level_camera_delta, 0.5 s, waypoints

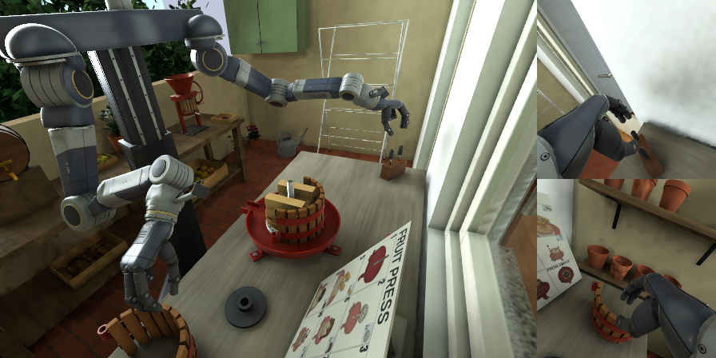R -229 412 279, 18 92 -36, -46 -24 -85, 27, tips 15 26 124, 24 68 125, 6 68 125, -10 40 66, -22 39 60. L 428 356 852, 35 93 -12, -88 28 -39, 40, tips 15 -19 124, 24 -74 125, 7 -74 125, -10 -40 66, -21 -40 59. Base. Camera 563, -4 53 85, 100 8 0

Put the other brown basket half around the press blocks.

R500555500500500500501t500500500i500500501m500501500r500500501l500500501 L500500500500500500501t501500500i500500500m500500500r500500500l500500500
